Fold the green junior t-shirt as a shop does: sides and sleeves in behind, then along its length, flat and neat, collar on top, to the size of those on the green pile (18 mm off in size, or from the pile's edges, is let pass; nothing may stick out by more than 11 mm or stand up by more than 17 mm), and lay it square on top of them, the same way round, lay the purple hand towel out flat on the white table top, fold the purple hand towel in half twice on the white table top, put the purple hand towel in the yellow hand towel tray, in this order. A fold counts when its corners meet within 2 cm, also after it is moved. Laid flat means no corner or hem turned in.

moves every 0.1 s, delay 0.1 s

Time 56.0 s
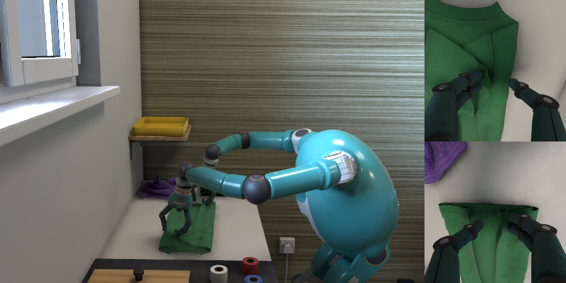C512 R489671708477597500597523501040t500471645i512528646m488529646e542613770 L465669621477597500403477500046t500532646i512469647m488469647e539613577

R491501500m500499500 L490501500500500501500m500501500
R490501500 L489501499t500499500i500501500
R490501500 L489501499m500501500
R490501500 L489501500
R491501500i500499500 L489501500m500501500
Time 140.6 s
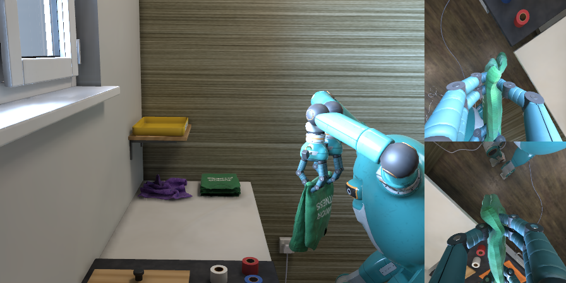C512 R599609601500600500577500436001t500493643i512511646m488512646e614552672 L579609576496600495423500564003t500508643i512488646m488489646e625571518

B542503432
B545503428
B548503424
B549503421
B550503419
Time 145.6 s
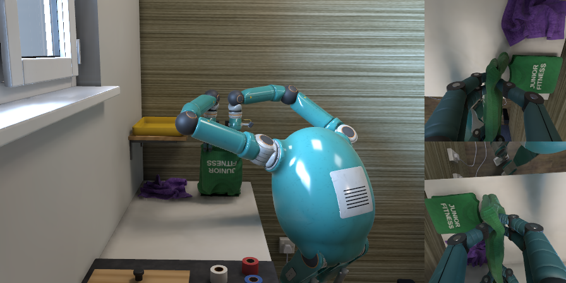C512 R528612719500600500499500400001t500493643i512511646m488511646e594553753 L497612719493600500501500600003t500508643i512488646m488489646e478571650

R500508511500499500500 L500508511
R500507512 L500507512
R501507512 L500507512
R501506513 L501506512
R501505513 L501505512500499500500
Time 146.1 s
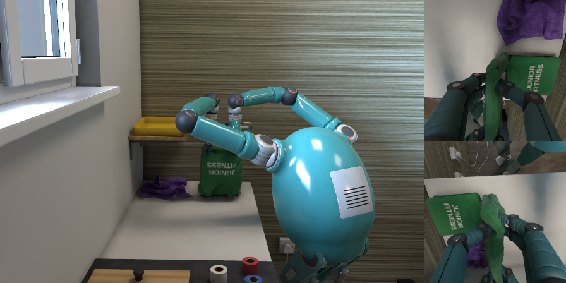C512 R529617726500600500500500400001t500493643i512511646m488511646e596555758 L497617726493600500501500600003t500508643i512488646m488489646e477570656

R500504512 L500504512
R500503513 L500503513
R500502514 L500502513
R500501514 L500502514
R500501513 L500501514
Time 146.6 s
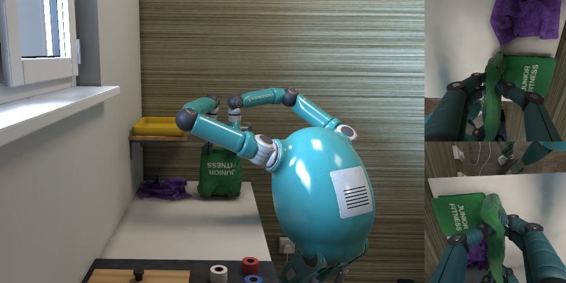C512 R529618733500600500500500400001t500493643i512511646m488511646e597557762 L497618733493600500500500600003t500508643i512488646m488489646e477569663

R500501514499500500500 L500501514
R500501514 L500501514499500500500
R500501514 L500501514
R500501514499500500500 L500501514e503496514
R500501514 L500501514499500500500e504494514
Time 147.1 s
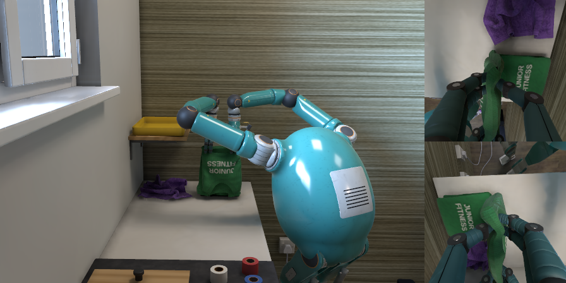C512 R528619740500600499500499400001t500493643i512511646m488511646e598558765 L497619740493600498500502600003t500508643i512488646m488489646e478569670

R501501515499500500500 L500500514e504496517
R501501514499500500500 L500501514499500501500
R500502514499500500500 L500502514
R500502514499500500500 L500503514499500500500
R500503514498500500500 L500503514498500500500
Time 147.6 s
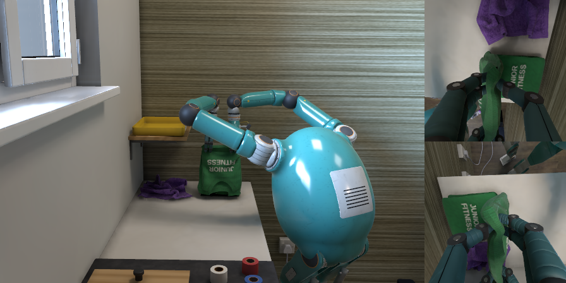C512 R529620748500600496500496400001t500493643i512511646m488511646e600560770 L497620749493600496499504600003t500508643i512488646m488489646e480567680

R500504514 L500504514
R500505513498500500500 L500505513498500500500
R500505513498500500500 L500505513498500500500
R500506513498500500500 L500506513498500500500
R500506513498500501500 L500506513498500500500
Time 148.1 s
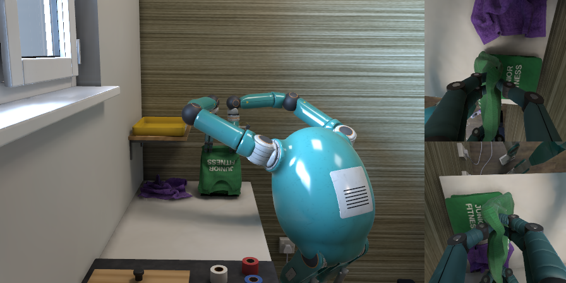C512 R528623756500600492500492400001t500493643i512511646m488511646e601564774 L497623756493599492499508600003t500508643i512488646m488489646e482568688

R500506513497501501500 L501506513498500500500
R501506512 L501507512498500500500
R500507511498500500500 L500508512498500500500
R500508511498500500500 L500508511498500500500
R500508511498500500500 L500508511498500500500
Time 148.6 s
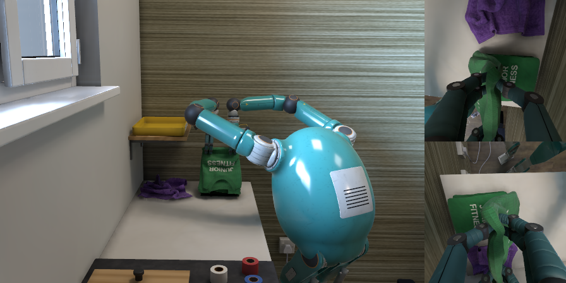C512 R529626762500599488500488401001t500493643i512511646m488511646e603568778 L497626762493599488499512599003t500508643i512488646m488489646e484570697

R500508511498500500500 L500508511498500500500
R500510511498500500500 L500510511498500500500
R500510511498500500500 L500510510498500501500
R500510511498500500500 L500510510
R500509509 L500509510499500500500
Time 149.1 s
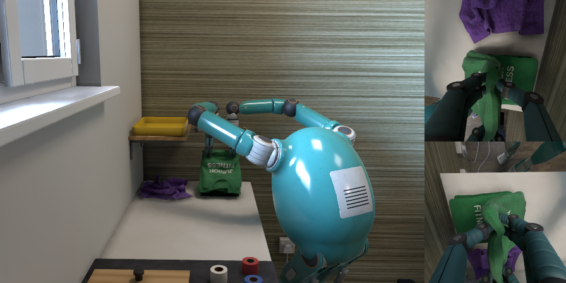C512 R529631767500599484500484401001t500493643i512511646m488511646e603572780 L497631767493598484499516599003t500508643i512488646m488489646e486572703

R500506506 L500506506
hold
hold
hold
hold
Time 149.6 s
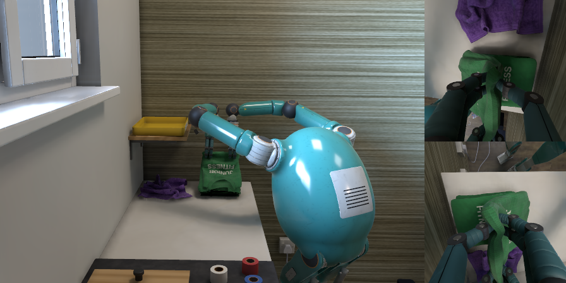C512 R529633769500599484500484401001t500493643i512511646m488511646e603574781 L497633769493598483499517599003t500508643i512488646m488489646e487573706

hold
R500499500499500500500
hold
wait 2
R500501500 L499500501
R500502501 L499501502
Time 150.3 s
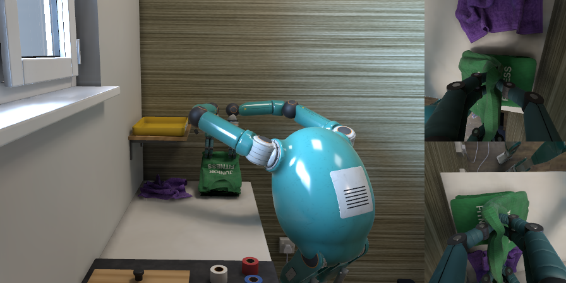C512 R528633769500599483500483401001t500493643i512511646m488511646e603574781 L497633770493598484499516599003t500508643i512488646m488489646e487573706

R501502502 L500503503
R501503503 L500504503500499500500
R500505505 L500505504
R500506506 L500506506
R500507507 L500507508
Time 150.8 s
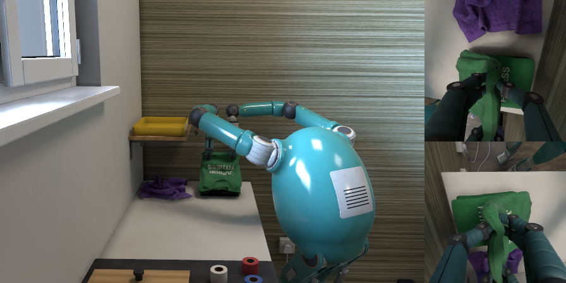C512 R529635771500599483500483401001t500493643i512511646m488511646e603575782 L497635771493598483498516599003t500508643i512488646m488489646e488574707

R500508509 L500508508
R500509509 L500509508
R500508508 L500508508
R500508508 L500508508500500499500e505502508
R500509508 L500509508
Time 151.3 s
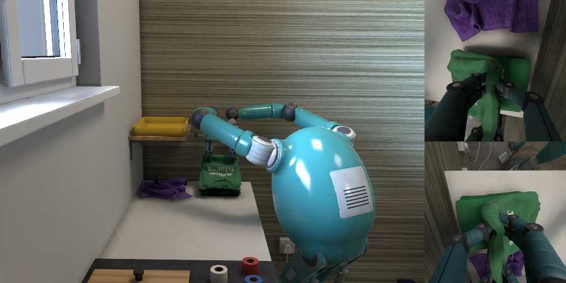C512 R529640776500599483500483401001t500493643i512511646m488511646e603578783 L497640776494598483498517599003t500508643i512488646m488489646e490577712

R500509508501500500500 L500509508
R500509508 L500510508501501500500
R500508508 L499508508
R500509508 L499508508501500499500
R500509508 L500509508
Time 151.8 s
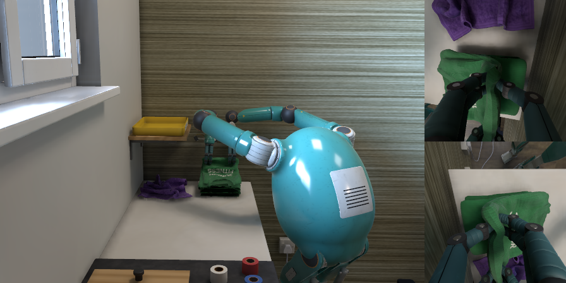C512 R529645780500599484500484401001t500493643i512511646m488511646e603581783 L497645781495599484499516599003t500508643i512488646m488489646e492580716

R500509507501500500500 L500510508501500499500
R500509507502500500500 L500509508502500499500
R500509507502500500500 L500508508
R500509507502501500500 L500509507502500500500
R500510507502501500500 L500510507502500499500
